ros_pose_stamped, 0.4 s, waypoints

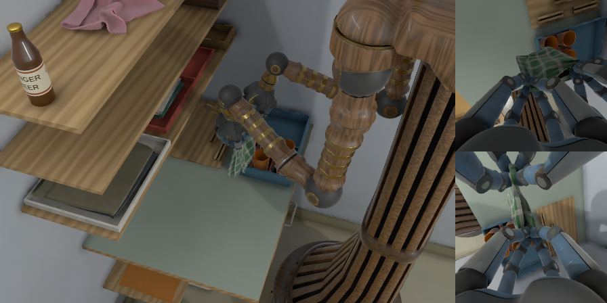R 523 -56 329, 28 20 -94, 65 -76 3, 2, tips 0 -11 180, 9 -1 176, 3 10 180, -14 2 180. L 509 65 328, 6 -23 -97, 65 -73 21, 2, tips 0 9 180, 12 -1 181, -3 -12 180, -15 -2 180. Base. Camera -95 1117 1594, 35 -58 -74, -86 -51 -2
right_pose: {position: {x: 0.5231, y: -0.0559, z: 0.3287}, orientation: {x: -0.923, y: -0.343, z: -0.167, w: 0.044}}
right_gripper: {position: 0.0020}
right_thumb: {thumb_x: 0.0000, thumb_y: -0.0112, thumb_z: 0.1797}
right_index: {index_x: 0.0090, index_y: -0.0014, index_z: 0.1764}
right_middle: {middle_x: 0.0028, middle_y: 0.0104, middle_z: 0.1796}
right_ring: {ring_x: -0.0137, ring_y: 0.0023, ring_z: 0.1797}
left_pose: {position: {x: 0.5088, y: 0.0649, z: 0.3284}, orientation: {x: 0.930, y: 0.348, z: -0.013, w: 0.117}}
left_gripper: {position: 0.0018}
left_thumb: {thumb_x: 0.0000, thumb_y: 0.0095, thumb_z: 0.1799}
left_index: {index_x: 0.0123, index_y: -0.0007, index_z: 0.1807}
left_middle: {middle_x: -0.0032, middle_y: -0.0120, middle_z: 0.1804}
left_ring: {ring_x: -0.0145, ring_y: -0.0023, ring_z: 0.1795}
base: {forward: 0.0000, left: 0.0000, turn_left: 0.000}

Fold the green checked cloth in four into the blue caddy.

right_pose: {position: {x: 0.5228, y: -0.0569, z: 0.3285}, orientation: {x: -0.924, y: -0.342, z: -0.168, w: 0.043}}
right_gripper: {position: 0.0000}
right_thumb: {thumb_x: 0.0000, thumb_y: 0.0137, thumb_z: 0.1630}
right_index: {index_x: -0.0182, index_y: -0.0004, index_z: 0.1566}
right_middle: {middle_x: 0.0001, middle_y: -0.0242, middle_z: 0.1542}
right_ring: {ring_x: 0.0204, ring_y: -0.0002, ring_z: 0.1557}
left_pose: {position: {x: 0.5083, y: 0.0657, z: 0.3281}, orientation: {x: 0.930, y: 0.347, z: -0.014, w: 0.117}}
left_gripper: {position: 0.0000}
left_thumb: {thumb_x: 0.0000, thumb_y: -0.0161, thumb_z: 0.1634}
left_index: {index_x: -0.0239, index_y: -0.0001, index_z: 0.1550}
left_middle: {middle_x: -0.0003, middle_y: 0.0240, middle_z: 0.1546}
left_ring: {ring_x: 0.0186, ring_y: 0.0000, ring_z: 0.1557}
base: {forward: 0.0100, left: -0.0307, turn_left: -0.229}
